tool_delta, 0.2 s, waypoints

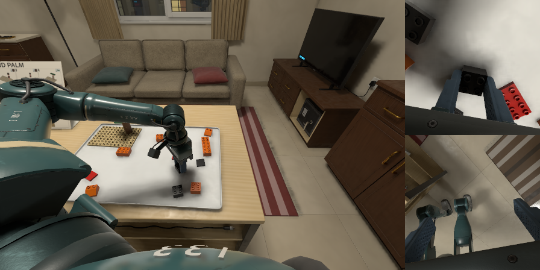R 425 220 83, 0 100 0, 86 0 -51, 110. L -80 470 371, 0 100 0, -58 0 82, 31. Base. Head 31 41. Camera 493, 0 66 75, 100 0 0

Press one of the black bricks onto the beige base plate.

L504507495500499500469 B500500500 E495499
